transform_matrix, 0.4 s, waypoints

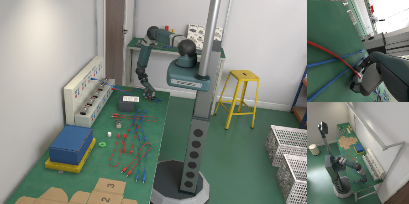R 318 -209 799, 8 43 -90, -98 18 0, 5, tips 17 30 106, 19 57 107, 6 43 74. Base. Camera -49 1718 1824, 15 -87 -47, -97 -21 8
matrix: -0.166 -0.983 0.076 0.318 -0.883 0.182 0.432 -0.209 -0.438 0.005 -0.899 0.799; gripper: 0.005; thumb: 0.017 0.030 0.106; index: 0.019 0.057 0.107; middle: 0.006 0.043 0.074
base: 0.000 0.000 0.000

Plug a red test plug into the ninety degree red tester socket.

matrix: -0.164 -0.983 0.077 0.319 -0.883 0.181 0.432 -0.210 -0.439 0.002 -0.898 0.797; gripper: 0.000; thumb: 0.018 0.035 0.104; index: 0.019 0.052 0.105
